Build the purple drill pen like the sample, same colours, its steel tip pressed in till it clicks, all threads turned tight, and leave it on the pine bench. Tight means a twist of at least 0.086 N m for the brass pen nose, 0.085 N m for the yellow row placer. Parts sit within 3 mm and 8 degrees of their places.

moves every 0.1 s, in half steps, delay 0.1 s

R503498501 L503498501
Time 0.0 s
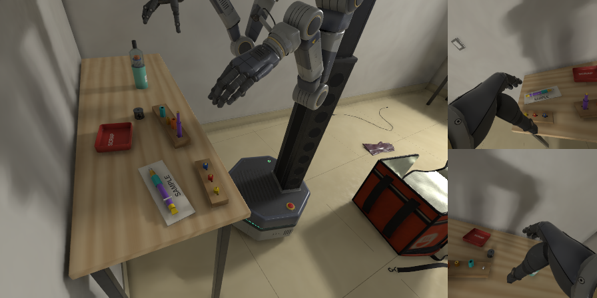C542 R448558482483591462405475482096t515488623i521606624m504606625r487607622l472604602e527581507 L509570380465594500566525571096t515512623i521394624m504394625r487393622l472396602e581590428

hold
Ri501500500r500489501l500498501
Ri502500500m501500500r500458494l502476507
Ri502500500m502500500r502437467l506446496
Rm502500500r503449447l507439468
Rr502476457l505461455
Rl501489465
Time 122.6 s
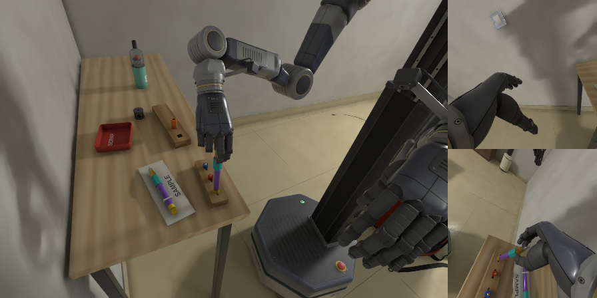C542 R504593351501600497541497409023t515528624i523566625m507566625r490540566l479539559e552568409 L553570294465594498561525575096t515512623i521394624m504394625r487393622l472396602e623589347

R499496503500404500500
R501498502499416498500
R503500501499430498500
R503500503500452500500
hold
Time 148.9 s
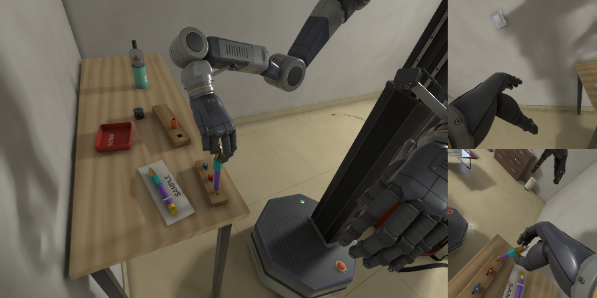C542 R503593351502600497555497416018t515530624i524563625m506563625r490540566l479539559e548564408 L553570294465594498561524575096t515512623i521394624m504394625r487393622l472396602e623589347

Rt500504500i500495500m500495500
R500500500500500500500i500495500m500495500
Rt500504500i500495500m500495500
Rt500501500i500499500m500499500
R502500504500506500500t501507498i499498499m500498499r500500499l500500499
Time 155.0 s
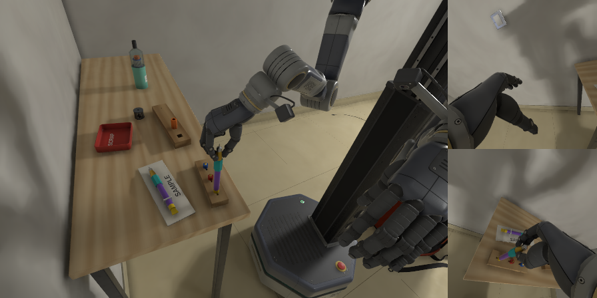C542 R504594351496600499401496484006t514535624i525557625m507558625r490543556l478542551e579580408 L553570294465594498561525575096t515512623i521394624m504394625r487393622l472396602e623589347

R503504503500528500500
R501504502502524499500t510523491m499489495
R501504502501512497500
hold
R503504503502502499500
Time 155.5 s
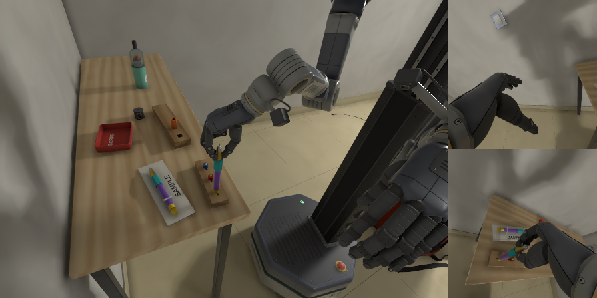C542 R504594351496600499400496499007t515535624i525556625m507558625r490543556l478542551e579578406 L553570294465594498561524575096t515512623i521394624m504394625r487393622l472396602e623589347

hold
hold
hold
R501504502499516498500
R501504502499528498500
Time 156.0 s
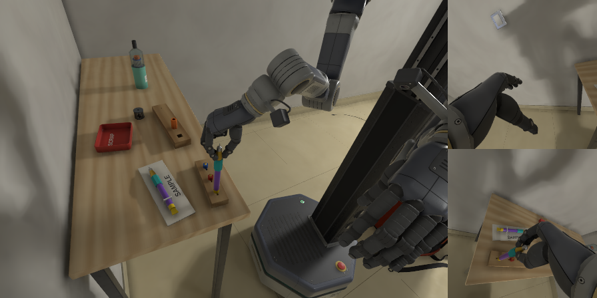C542 R504594351496600500400496504007t515535624i525556625m507558625r490543556l478542551e579578405 L553570294465594498561525575096t515512623i521394624m504394625r487393622l472396602e623589347

R503504501500522500500
R503504503502512499500t510523491
R502504504502506499500
hold
hold
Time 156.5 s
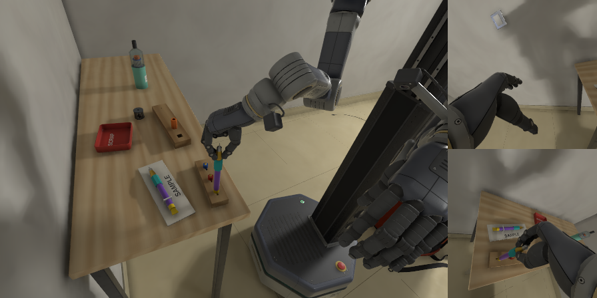C542 R504594351496600501401496515007t515535624i525556625m507558625r490543556l478542551e578576403 L553570294465594498561525575096t515512623i521394624m504394625r487393622l472396602e623589347

R503502503499494498500t510522491i496488495
R503502503499486498500t510519493i496489496m499490496
R502502504502482499500t509518493i497490496m499491496
R501500502502482499500t508517494i497491496
Rt506516495m500492497
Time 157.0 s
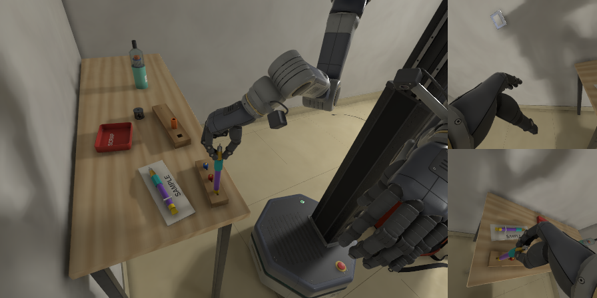C542 R504594351496600500400496503007t518535624i524557625m506558625r490543556l478542551e579578405 L553570294465594498561524575096t515512623i521394624m504394625r487393622l472396602e623589347

Rt504515495
Rt498511496i499495498m500494497
Rt496511496i499494498m500495498
Rt495512496m500494498
R502500504t495508498i500497499m500496499
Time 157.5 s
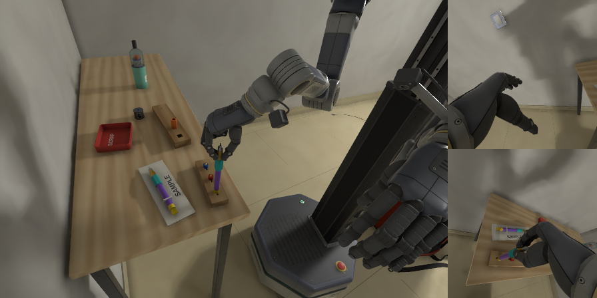C542 R504594351496600500400496502005t522536624i523555624m506557625r490543556l478542551e578578405 L553570294465594498561525575096t515512623i521394624m504394625r487393622l472396602e623589347

Rt498504499i500498499m500498499
Rt501500500i499500500m500499500
R501498502t501499500i500502500m500501500
Rt500498500i500503500m500502500
R502498504493498499500t500497499i500504500m500504499
R502502506484496498500t498492499i500509500m500510499r500499502l500499501
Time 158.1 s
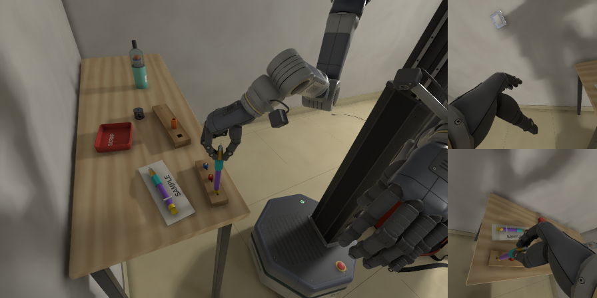C542 R504594351497600500400497502010t522533624i523558624m506559625r490543556l478542551e579578405 L553570294465594498561524575096t515512623i521394624m504394625r487393622l472396602e623589347

R501506506475494498500t496487500i500513501m500514500r500500504l500499504
R500508509468494496500t495490501i501512501m500511501r500499504l500499503
R500510509465494495500t495494501r500497504l501499505
R500510509463494496500r500497504l501499504
R500510509463494496500t498499500r500499504l501499504
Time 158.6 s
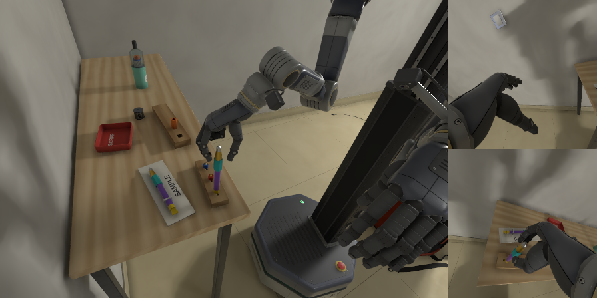C542 R504596351501596473400500497037t517521625i524572625m506573625r490541561l478540556e582584415 L553570294465594498561524575096t515512623i521394624m504394625r487393622l472396602e623589347

R500510509466494497500r500501503
R501510508466492497500r500500502
R501510506463492496500r500500502l500500501
R499512507465494495500
R501512506465494495500
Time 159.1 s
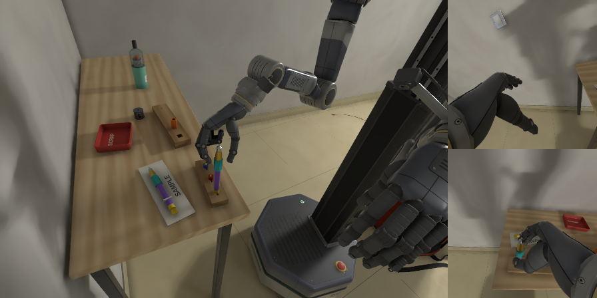C542 R504599352506582443401501490037t516520624i524573625m506573626r490540565l479539559e587588427 L553570294465594498561524575096t515512623i521394624m504394625r487393622l472396602e623589347

R501514506465494495500
R501514506463492496500
R501512506466494497500
R501510506472496497500
R500506504480496498500
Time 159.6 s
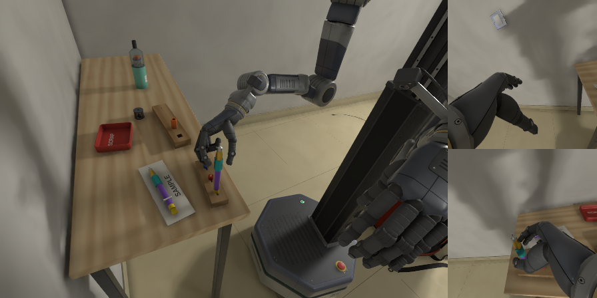C542 R504601352513560421401500484037t516520624i524573625m506573626r490540566l479539560e590589435 L553570294465594498561525575096t515512623i521394624m504394625r487393622l472396602e623589347

hold
R503500501497500499500
hold
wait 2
Rt499505500i500495500m500495500
hold
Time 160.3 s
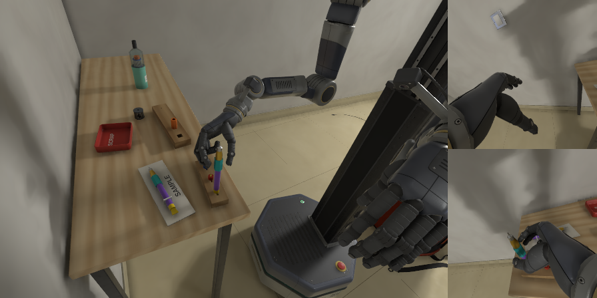C542 R504602352514555418401500483037t515520624i524573625m506573626r490540566l479539560e590589435 L553570294465594498561525575096t515512623i521394624m504394625r487393622l472396602e623589347

Rt500505500i500495500m500494500
Rt500505500i500495500m500494500
Rt500504500i500495500m500494500
Rt500504500i500495500m500494500
Rt500505500i500494500m500494500
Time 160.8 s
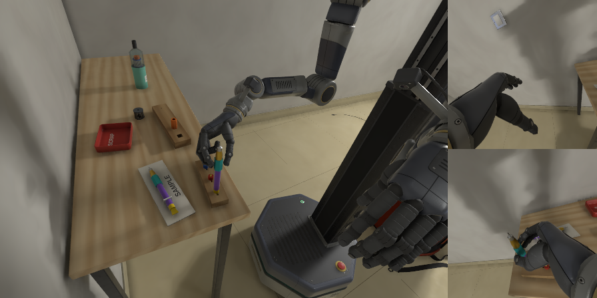C542 R504602352514555418401500483022t515528624i524565626m506564626r490540566l479539560e590589435 L553570294465594498561525575096t515512623i521394624m504394625r487393622l472396602e623589347

Ri500495500m500494500
Rt500499500i500494500m500499499
Rt500504499i499498499m500497498
Rt501512497i499497498m500495497r500500499l500500499
Rt502518495i499495498m500492497r500500497l501500497
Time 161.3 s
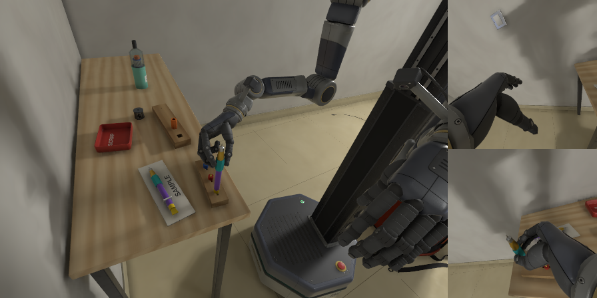C542 R504602352514555418401500483016t515528625i524559626m506561625r490540566l479539560e590589435 L553570294465594498561525575096t515512623i521394624m504394625r487393622l472396602e623589347

R501488502t502519494i499493498m499491497
R503466501r500500497
R503450501t501517495i498492497r500500497l501500497
R503446501
R501458502m500491496r500500497
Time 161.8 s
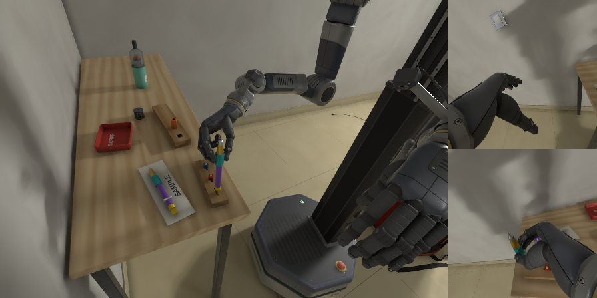C542 R504595352514555418401500483014t515531624i524560625m506561626r490540561l479539556e589589434 L553570294465594498561525575096t515512623i521394624m504394625r487393622l472396602e623589347

R501480502r500500497l500500498
hold
hold
R491498510508498503500r500501498l500501498
R479500522518496507500e486496473
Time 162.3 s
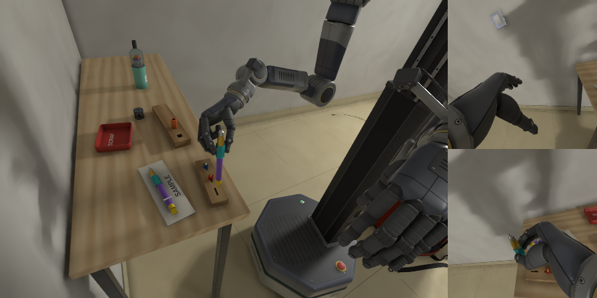C542 R504591353514555418401500483014t515530624i523559625m506560626r490540558l479539553e589589433 L553570294465594498561524575096t515512623i521394624m504394625r487393622l472396602e623589347

R470502531526496509500
R466502537531494511500r499501499l500501499
R461502541532494512500
R463504540533494512500
R464504537533494512500r500502499l500501500
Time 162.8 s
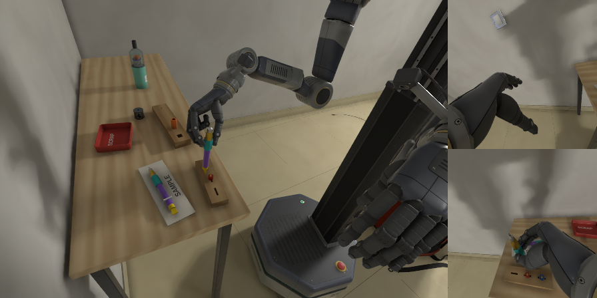C542 R494593362512576436403496477014t515530624i523559625m506560626r490541556l478541551e580586424 L553570294465594498561525575096t515512623i521394624m504394625r487393622l472396602e623590346

R464502537534494514500
R462502538534494514500
R462504538533494512500
R463506540532494512500
R465508539532494512500
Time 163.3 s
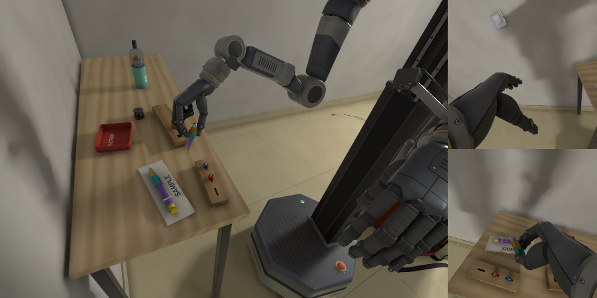C542 R483595374505593464405494470014t515530624i523559625m506560626r490543556l478542551e571583420 L553570294465594498561525575096t515512623i521394624m504394625r487393622l472396602e623590346

R462514538533496512500
R460520539533496512500
R457528542532494514500
R456536545534494514500
R455540548533494512500
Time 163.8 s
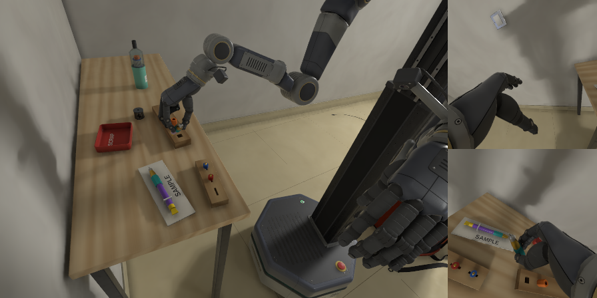C542 R471601386495600495408494462014t515530624i523559625m506560626r490543556l478542551e565581420 L553570294465594498561525575096t515512623i521394624m504394625r487393622l472396602e623590346

R455542548532494512500
R456546545532494512500
R456546545532494512500
R455546546534494514500
R456548545532494514500
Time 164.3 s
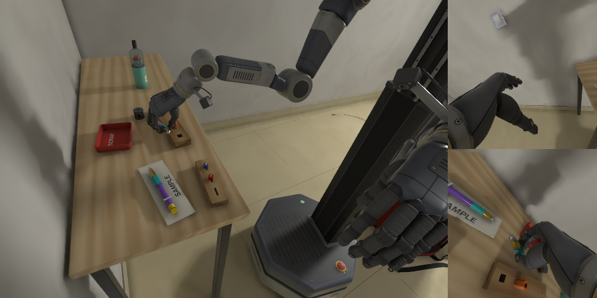C542 R459613399485596523410497456014t515530624i523559625m506560626r490543556l478542551e562580422 L553570294465594498561525575096t515512623i521394624m504394625r487393622l472396602e623589346

R461554541529494511500
R468558536524496509500
R481548521514498507500
R493534509506500504500
R500526504
